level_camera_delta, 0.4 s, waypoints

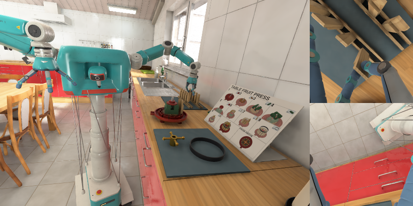R -432 170 597, 0 100 -1, 80 0 59, 126, tips 0 -95 108, 95 0 109, 0 95 109, -93 0 110. L 321 276 1200, -2 99 15, 99 0 12, 2, tips 0 8 122, 90 0 114, 0 -7 123, -89 0 115. Base. Camera 416, 3 32 95, 100 -8 0

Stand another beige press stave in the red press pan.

R500500500t500500500i500500500m500500500r498500498 L459473437500566501498t500485490i492500505m500524483r505500503 B500500500
